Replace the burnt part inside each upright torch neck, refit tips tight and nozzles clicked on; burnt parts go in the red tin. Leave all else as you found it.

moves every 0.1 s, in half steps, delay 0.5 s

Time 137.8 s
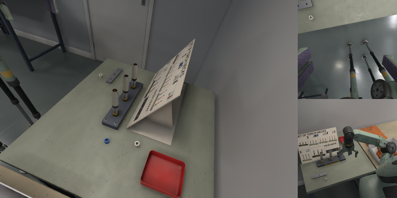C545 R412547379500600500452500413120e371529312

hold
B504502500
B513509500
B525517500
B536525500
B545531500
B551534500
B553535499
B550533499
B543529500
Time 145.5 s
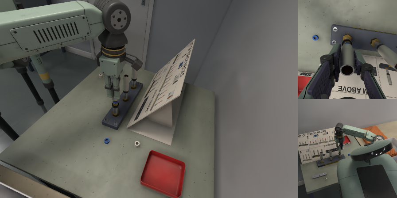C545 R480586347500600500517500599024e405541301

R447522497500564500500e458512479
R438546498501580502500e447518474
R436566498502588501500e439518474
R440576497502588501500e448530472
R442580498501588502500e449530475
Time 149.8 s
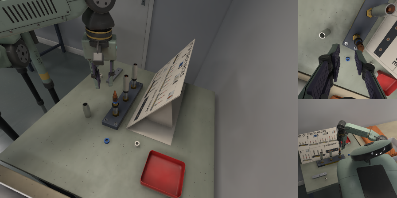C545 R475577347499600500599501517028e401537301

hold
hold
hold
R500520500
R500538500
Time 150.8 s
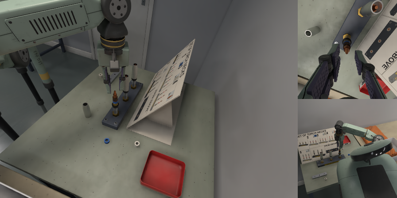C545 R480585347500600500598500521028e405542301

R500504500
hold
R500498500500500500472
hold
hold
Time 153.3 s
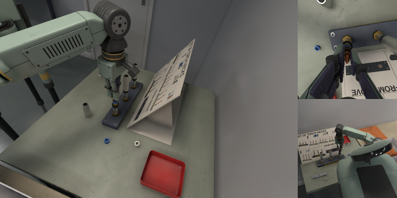C545 R480591347500600500518500598010e409554297

R502500499501390498500e496494501
R502500501501390498500e500500500
R502500501501388498500e498496501
R502500501501388498500e500502500
R502500501501390498500e498496501
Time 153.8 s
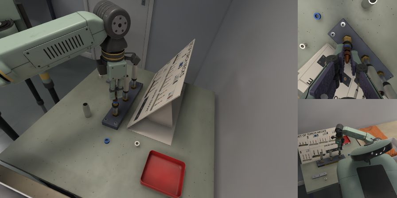C545 R480591347500600500435500576010e409554297

R502500501501388498500e498498499
R502500501501388498500e496496499
R502500501501388498500e498500499
R502500501501390498500e502508499
R502500501501388498500e500502500
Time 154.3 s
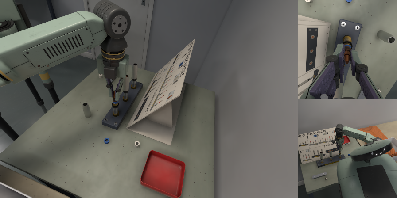C545 R480591347499600500402499479010e409554297

R502500501502390499500e500500500
R502500501502388499500e498494501
R501500502502396499500
R501500502501434498500
R501500502500474500500
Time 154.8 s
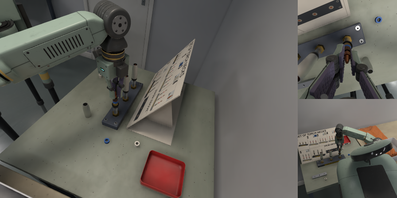C545 R480591347500600500455499411010e409554297

hold
hold
R501500502500500500510
hold
hold
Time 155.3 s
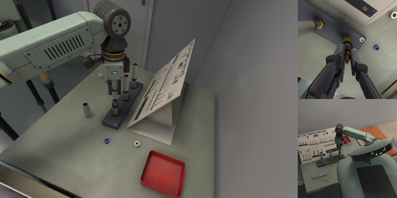C545 R480591347500600500523500403010e410555297

hold
R499500498502510501500
R499500498500546500500
R498500499500586500500
R499498502500608500500e479454508
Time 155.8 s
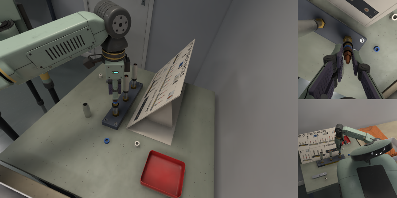C545 R481591347500600500523500403021e410555297

R500498500500614500500
R501500498500612500500
R500500500500612500500e491486504
R500500500500612500500e501506498
R500500500500612500500e501506498
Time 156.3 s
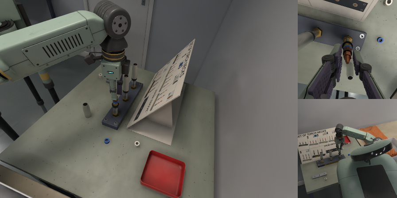C545 R480591347500600500473500404021e407550298

R500500500500612500500e498500499
R500500500500612500500e498496501
R500500500500614500500e501506496
R500500500500614500500e498498499
R499500502500614500500e501504498
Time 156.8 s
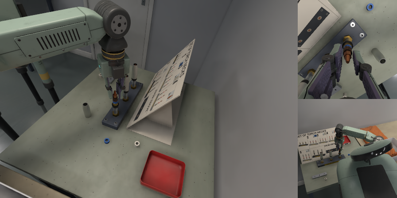C545 R480591347500600500404500472020e406546299

R500500500500612500500e495492503
R500500500500616500500e500500500
R500500500500612500500e500500500
R500500500500614500500e503508497
R500500500500614500500e496498499
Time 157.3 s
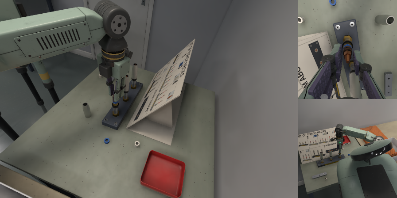C545 R480591347500600500424500565021e405545299

R500500500500616500500e500500500
R500500500500612500500e502504499
R500500500500612500500e502502501
R500500500500612500500e500500500
R500500500500612500500e498496501
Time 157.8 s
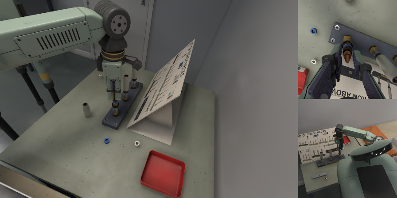C545 R480591347500600500515500599021e405545299

R500500500500612500500e500498500
R500500500500612500500e498496501
R500500500500608500500
R500500500500568500500
R500500500500528500500
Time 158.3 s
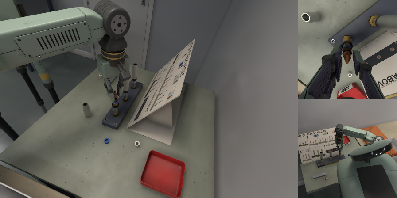C545 R480591347500600500595500531020e405545299

hold
R500500500502500501479
hold
R500500500500500500500
hold
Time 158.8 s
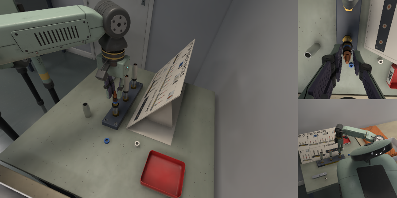C545 R480591347500600500596500471021e404542300

hold
hold
hold
hold
R501500498500492500500
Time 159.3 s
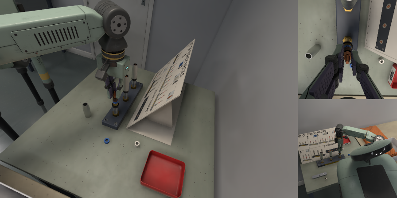C545 R480591347500600500596500471012e404542300

R501500498500454500500
R500500500500414500500
R500500500500392500500e521548485
R500500500500386500500
R501500498500384500500
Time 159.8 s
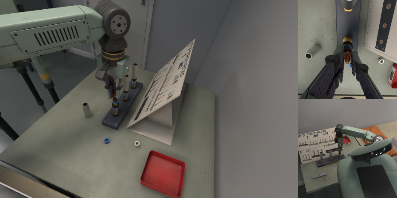C545 R480591347500600500597500476012e404542300

R501500498501386498500e510524495
R502500499501386498500e505512497
R502500501501386498500e498498499
R502500501501384498500e500500500
R502500501501384498500e498496501
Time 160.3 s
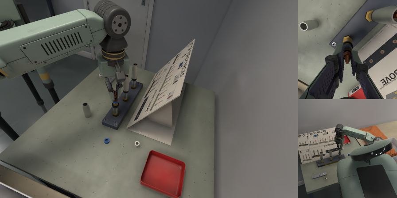C545 R480591347499600500582501558012e409552297

R502500501501386498500e500502500
R502500501501384498500e498496501
R502500501501386498500e500500500
R502500501501386498500e496498499
R502500501501386498500e500500500
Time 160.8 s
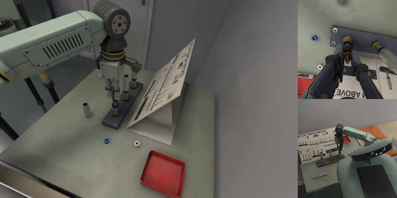C545 R480591347500600500483500599012e409554297

R501500502501384498500e502506499
R501500502501386498500e500502500
R501500502501384498500e502502501
R501500502500384500500e498498499
R501500502500386500500e499502498
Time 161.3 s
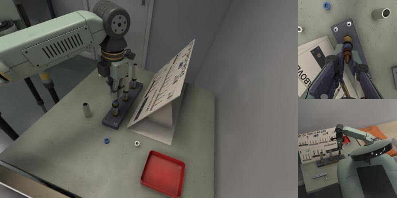C545 R480591347500600500411500546012e409553297

R499500502500384500500e499494502
R499500502500384500500e500502500
R499500502500386500500e496498499
R499500502500386500500e502506499
R499500502500384500500e498498499
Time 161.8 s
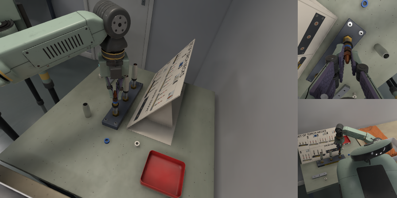C545 R480591347500600500414500450012e409554297

R499500502500394500500e501504498
R499500502500430500500
hold
hold
hold
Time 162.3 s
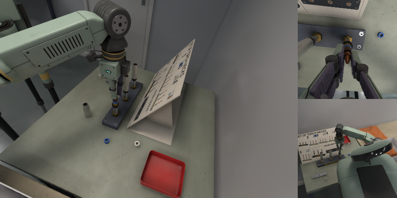C545 R480591347500600500498500400012e409554297

R498500499500500500510
R498500499500500500509
hold
hold
R500500500500524500500
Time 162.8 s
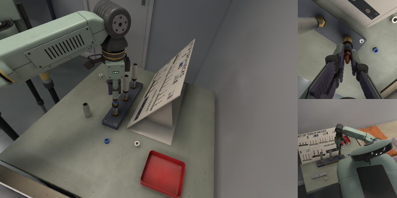C545 R480591347500600500529500404012e410555297

R500500500500568500500
R500500500500600500500
R500500500500610500500e478456510
R500500500502612501500
R500500500502614501500e488476507
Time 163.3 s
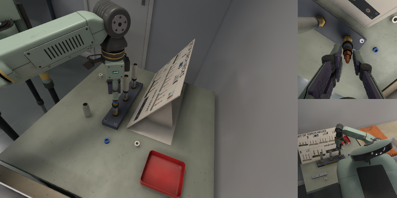C545 R480591347500600500517500401021e409554297

R502498501500616500500e495488503
R500500500500612500500e501504498
R500500500500612500500e498496501
R500502500500614500500e499502498
R500500500500614500500e501502498
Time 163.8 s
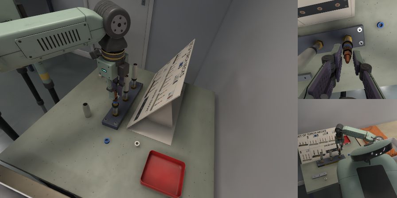C545 R480591347500600500427500432021e405545299

R500500500500612500500e501506498
R500500500500614500500e500500500
R500498500500614500500e499496502
R500500500500612500500e502504499
R500500500500614500500e500500500
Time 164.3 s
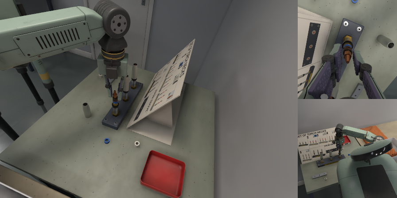C545 R480591347500600500401500514021e405545299

R500500500500614500500e501504498
R500500500500614500500e497492503
R500502500500614500500e500500500
R500500500500616500500e499496502
R500500500500614500500e503508497
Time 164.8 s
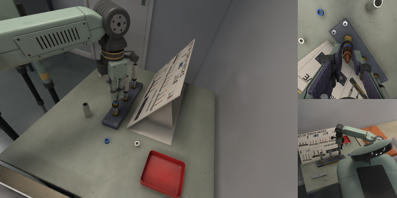C545 R480591347500600500460500591021e405545299

R500500500500612500500e499496502
R500500500500612500500e500500500
R500500500500614500500e500502500
R500500500502614501500e502506499
R500500500502612501500e500500500
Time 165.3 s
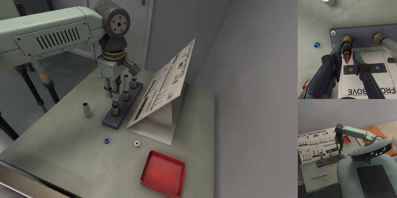C545 R480591347500600499564500577021e405545299

R500500500500588500500e503508497
R500500500500548500500
hold
hold
R500500500500500500479
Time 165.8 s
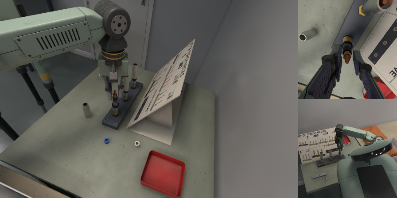C545 R480591347500600500600500498021e405545299

R500500500
hold
hold
hold
hold
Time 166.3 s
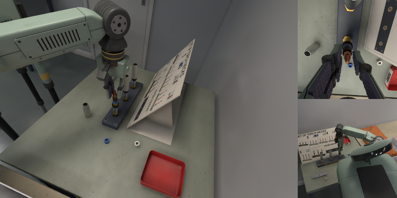C545 R480591347500600500597500477020e406546299

hold
hold
hold
hold
R499498502500476500500
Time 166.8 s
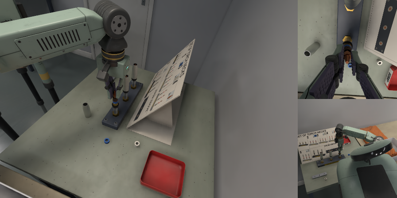C545 R480591347500600500597500477011e406546299

R499498502500432500500
R499498502500400500500e520544489
R500498500500388500500
R500498500500384500500e507516496
R500498500500386500500
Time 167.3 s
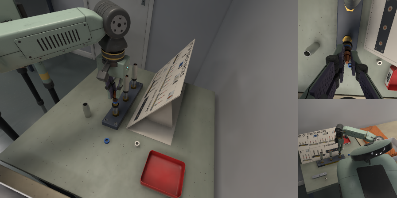C545 R480591347500600500598500482010e406547298

R500498500500386500500e498498499
R500498500500384500500e500502500
R500498500500386500500e496492501
R500498500501388498500e500502500
R500498500501388498500e496494501
